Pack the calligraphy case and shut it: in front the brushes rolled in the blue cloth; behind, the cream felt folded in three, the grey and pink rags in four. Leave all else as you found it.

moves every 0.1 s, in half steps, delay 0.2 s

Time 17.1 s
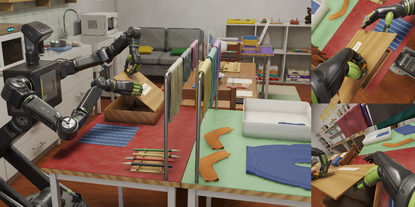C517 R468634751523542588597491478096t515491624i521602625m504602625r488603622l472601604e402655656 L461621791448584511434452558011t515465624i521438626m504440625r488444622l473443609e421608839

Lt501500500
Li500501500
Lt500499500i500501500m500500499
Lt500502500i500498500m500498500r500498500l500498500
Lt500504500i500496500m500495500r500495500l500495500
Lt500511500i500490499m500489500r500489500l500489500
Lt500519500i500483499m500483500r500478500l499481501
Lt500515500i500487499l500486501
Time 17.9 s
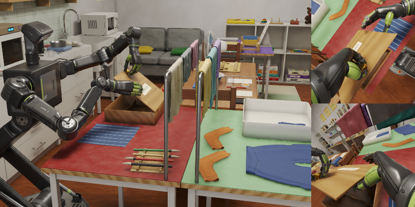C517 R468634751523542588597491478096t515491624i521602625m504602625r488603622l472601604e402655656 L461621791448585511434452558022t515470624i521433626m504434625r488439622l473437609e421608839

Rt500501501 Li500494500l500488499
Lm500498500l500494499
Rt501502501
hold
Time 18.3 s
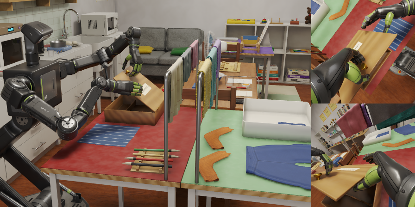C517 R468634751523542588597491478096t514490624i521602625m504602625r488603622l472601604e402655656 L461621791448585511434452558050t515485624i521420626m504420626r488420622l472420609e421608839

hold
Rt502504501 L503494496500500498500
L511486496499500492500
L517476495498502488500e496480499
L519468493497502483500e494470499
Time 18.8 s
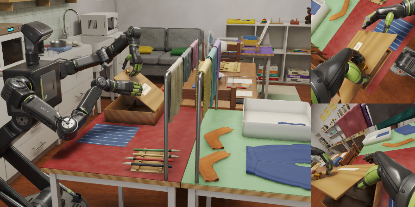C517 R468634751523542588597491478095t515492624i521602625m504602625r488603622l472601604e402655656 L462620791450586511433454558050t515486624i521421626m504420626r488420622l472419609e421608839

L513462494495500479500e489474506
L505462497496500477500e484476512
L492460501495500479500
L479458505495500481500
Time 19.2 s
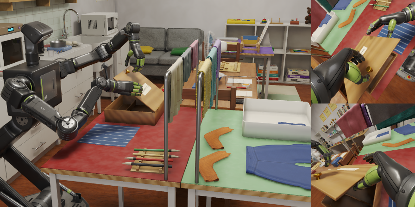C517 R468634751523542588597491478094t515493624i521602625m504602625r488603622l472601604e402655656 L466613790463592509428465560050t515486624i521421626m504420626r488420622l472419609e419602840

Rt501501500 L468456509497500483500
L457458513496500485500
L451466514496500485500
L451476514497500483500
